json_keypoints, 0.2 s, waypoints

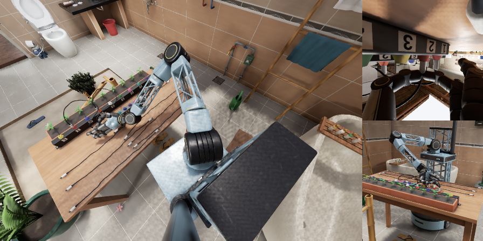R 671 381 79, 59 78 -22, -80 60 -1, 0, tips 0 -14 157, 30 95 176, 0 9 160, -30 95 176. Base. Camera -7 163 830, 39 -30 -87, -61 -79 0
{"arm": {"points": [600.1, 287.4, 106.1, 678.7, 374.6, 79.6, 662.8, 386.7, 79.4], "thumb": [0.0, -13.5, 157.2], "index": [30.3, 94.6, 176.4], "middle": [0.0, 9.3, 160.0], "ring": [-30.3, 94.5, 176.1]}, "base": [0.0, 0.0, 0.000]}

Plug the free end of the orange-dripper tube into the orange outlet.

{"arm": {"points": [599.7, 286.9, 107.9, 678.3, 374.1, 80.9, 662.3, 386.1, 80.8], "thumb": [0.0, -20.5, 155.2], "index": [30.3, 113.6, 166.4], "middle": [0.0, 11.3, 155.0], "ring": [-30.3, 111.5, 167.1]}}
